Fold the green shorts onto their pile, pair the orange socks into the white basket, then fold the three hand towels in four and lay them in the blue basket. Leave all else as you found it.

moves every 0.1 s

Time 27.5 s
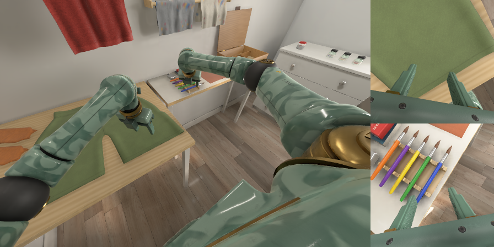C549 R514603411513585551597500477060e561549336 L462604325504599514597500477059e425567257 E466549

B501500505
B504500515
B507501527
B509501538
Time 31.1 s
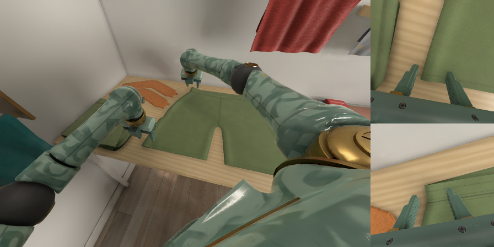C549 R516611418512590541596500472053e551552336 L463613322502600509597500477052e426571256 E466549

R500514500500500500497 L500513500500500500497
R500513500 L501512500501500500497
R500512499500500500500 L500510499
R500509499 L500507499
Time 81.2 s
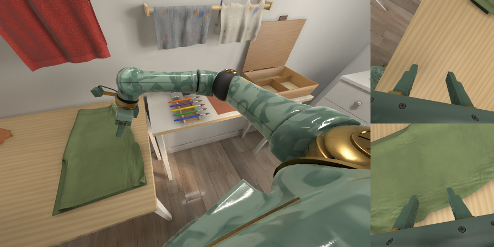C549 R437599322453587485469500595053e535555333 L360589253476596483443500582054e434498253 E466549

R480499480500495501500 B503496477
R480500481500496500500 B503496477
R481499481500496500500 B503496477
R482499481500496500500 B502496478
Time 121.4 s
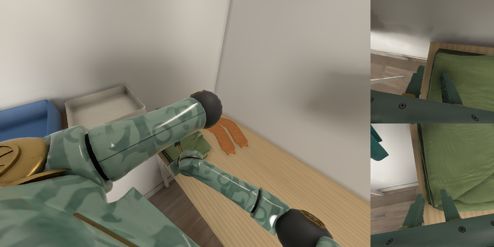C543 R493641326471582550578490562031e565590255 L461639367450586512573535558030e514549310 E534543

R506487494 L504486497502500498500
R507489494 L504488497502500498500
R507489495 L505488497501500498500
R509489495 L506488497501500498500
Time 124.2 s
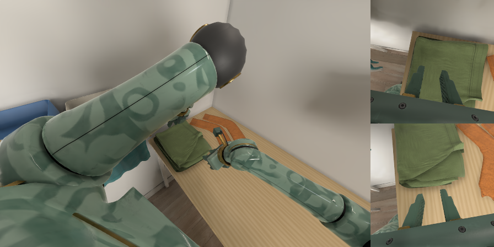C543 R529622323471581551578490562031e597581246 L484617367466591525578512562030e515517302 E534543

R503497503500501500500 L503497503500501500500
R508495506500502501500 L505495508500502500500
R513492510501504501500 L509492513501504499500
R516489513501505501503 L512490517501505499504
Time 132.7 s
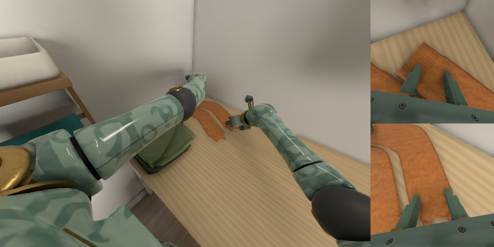C543 R565614366487576563598500519046e575569259 L509613417487583555598500522041e499551318 E534543

R500500500499500500497 L500500500
R500500500499501500496
hold
R499500499500500500503
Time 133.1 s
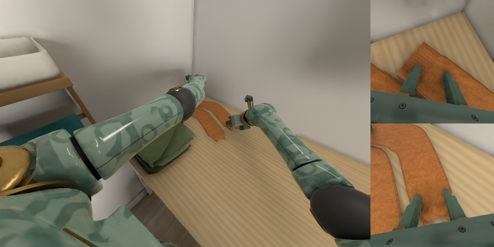C543 R565614366488577563598501518042e574568259 L509613418487583555598500522041e499551319 E534543

hold
R500499500
hold
hold
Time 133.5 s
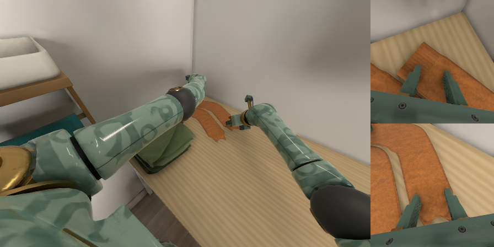C543 R565614366488577563598501519045e574568259 L509613418487583555598500522041e499551319 E534543

R500502499 L500502499
R500504499 L500504499
R500504500 L500504500
R500504500500500499500
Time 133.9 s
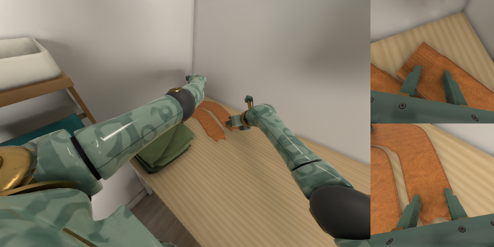C543 R565614366487576563598501519045e574568260 L509613418487582556598500522041e499552319 E534543

hold
hold
R500504500499500500495 L500504500499500500496
hold
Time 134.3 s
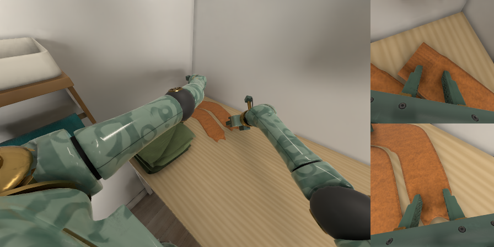C543 R565614366487576563598501519040e574568260 L509613418488582555598500522037e499552319 E534543

R501504500499500499497 L499504500499500500497
hold
R501504500499500499497 L499504500500500500497
hold
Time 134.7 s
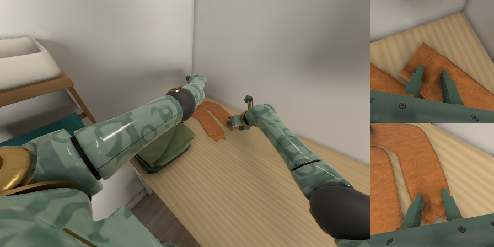C543 R565614366487576563598501519035e574568260 L509613418488582556598500522032e499552319 E534543

R501504500500500499497 L499504500499500500497
hold
R501504500499500500496 L499504499499500500497
hold
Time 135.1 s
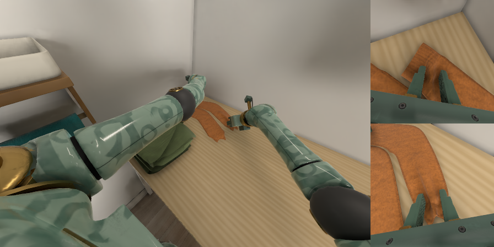C543 R564614366487576563598501519028e574569260 L509613418488582556598499522027e499551319 E534543

hold
R501504500500500499494 L500504500499500501494
hold
L499505500
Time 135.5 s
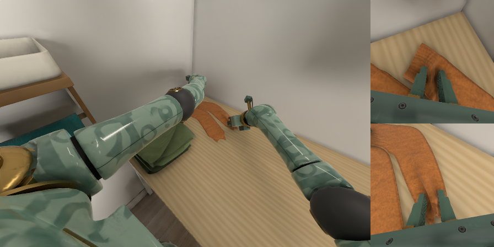C543 R564614366487576564598500519023e574569260 L509613418487582555598500522021e499552319 E534543

R501505500499500500494 L499505500500500500495
hold
L500505500499500500500
hold
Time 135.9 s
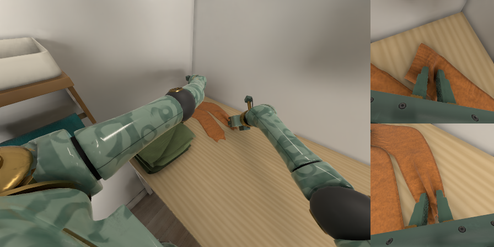C543 R564614366487576564598501519017e574569260 L509613418488582556598500522016e499552319 E534543

R501505500499501499494 L499505500499500500494
hold
hold
hold
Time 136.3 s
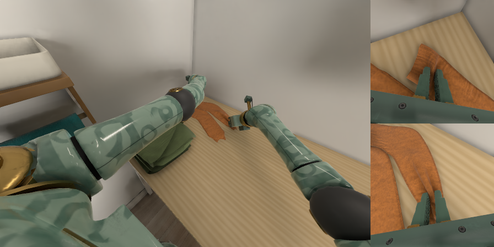C543 R564614366488576564598500519011e574569260 L509613418488582556598500521011e499552319 E534543

R501505500499500500497 L499505500499500500497
R501505500499500500504
hold
hold
R501505500499500499490
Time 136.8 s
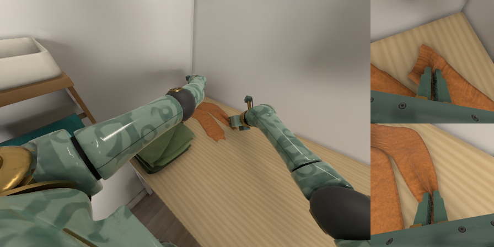C543 R564614366487576564598501519007e574569260 L509613418488582556598500521007e499552319 E534543

hold
hold
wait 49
R501503500 L499503500
R501500500 L499500499
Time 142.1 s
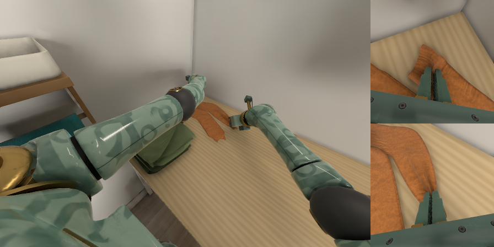C543 R564614366488576563598500519003e574568259 L509613418488582555598500521006e499551319 E534543

R501497500 L500496499499500500495
R500492499 L500492499
R500488499 L500487499
R500485499 L499484499
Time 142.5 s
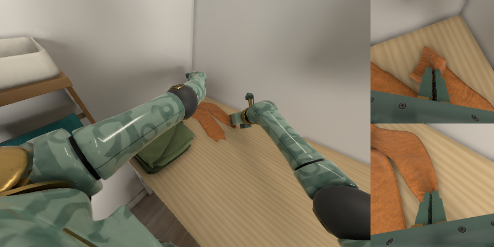C543 R565610366488577563598500519003e575568259 L509609417488583555598500521004e500549318 E534543

R499484498 L499484499e503487498
R499484498 L499484499e503487498
R498484498 L499483499e503488498
R498484498 L499483499e503489498
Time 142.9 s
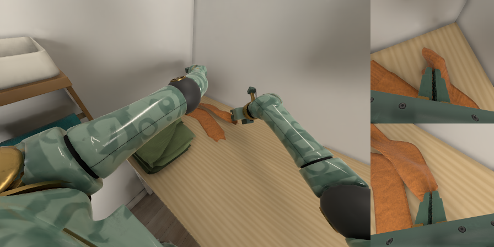C543 R564603365488577563598500519003e577566259 L509602417488583555598500521004e502543317 E534543

R497483498499500500500 L498483498499500500500e501488499
R496482498498500500500 L496481498497499500500
R493481498497500499500 L493481498497499500500
R491482497496500499500 L491482498496500499500
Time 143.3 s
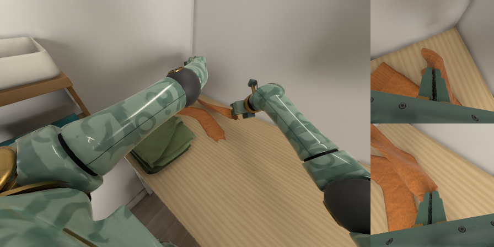C543 R562595365488579560598500519003e577562260 L507594416488585551598500522004e501538317 E534543

R491484497 L491484497496500499500
R491487496497500500500 L490486496497500499500
R491492495 L490491496497500500500
R491497495498500499500 L490497495497500500500
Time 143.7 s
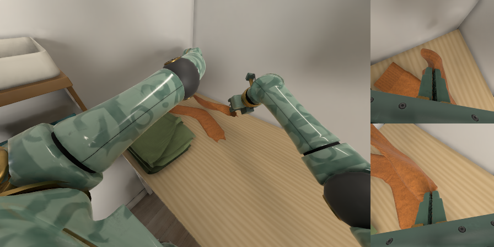C543 R558591363489581557598500519003e576559262 L503589415489588547598500522004e500533318 E534543

R491502494 L490502494498500500500
R489505492 L490505492498500500500
R489509490 L489508491
R489511491500500501500e507510495 L489511491499500499500
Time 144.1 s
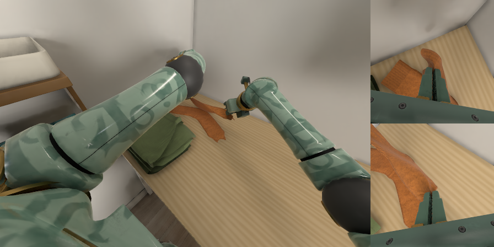C543 R554593360489582557598500519003e576562260 L499592412490589545598501521004e502531316 E534543

R489513491e506510495 L489512490498499499500
R489513490 L489513490
R490512490 L489513490498500500500
R490512491 L490513491
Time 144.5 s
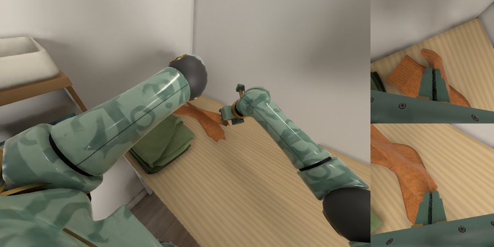C543 R549599356489582557598500519003e578567258 L494598408490590542598500522004e504531314 E534543

R490513491498500499500 L490512491497500500500e499498500
R491513491496500499500 L491512491496500499500e496497503
R492512491496500499500 L491512492496500499500
R492513491496500499500 L492513492496500499500
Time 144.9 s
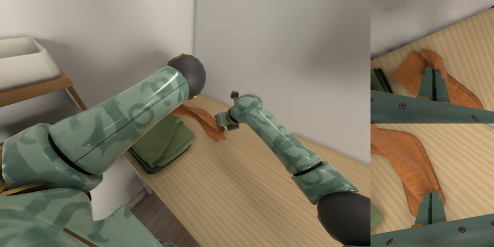C543 R546605352490584553598500519003e578570257 L490604404491592538598500522004e503531315 E534543

R493513492496500500500 L493513492496500499500
R493512493496500500500 L493512492496500499500
R495510494497500499500 L494510494497500499500
R496508495498500499500 L495508495498500500500
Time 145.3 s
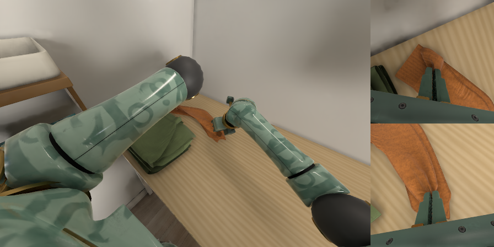C543 R543610350490587549598500519003e576572257 L488609402493594533598500522004e502532316 E534543

R497506496498500500500 L497506496498500500500
R498504497 L498504497
hold
R499500499
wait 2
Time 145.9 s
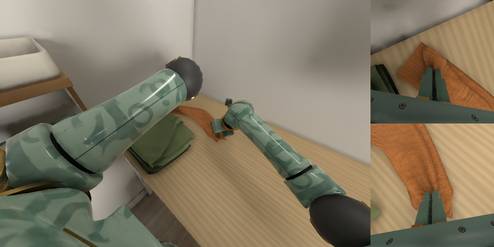C543 R542612349490588547598501519003e575573257 L487611400493595532598500521004e502532316 E534543

R500499500500500499532 L500499500500500500531
hold
R500499499500500500500
hold
